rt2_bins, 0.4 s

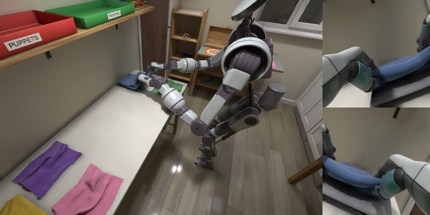R 792 -76 876, 57 25 -79, 81 2 59, 3, tips 23 47 153, 30 70 154, 5 70 154. L 785 110 874, 58 -20 -79, -81 -4 -59, 2, tips 23 -49 152, 30 -72 154, 5 -71 154. Base. Camera 179 1084 1649, 27 -68 -68, -92 -40 4

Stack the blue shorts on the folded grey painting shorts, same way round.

0 120 127 124 128 130 127 255 128 128 128 128 128 128 128 128 128 120 128 124 128 129 128 255 128 128 128 128 128 128 128 128 128 128 128 128
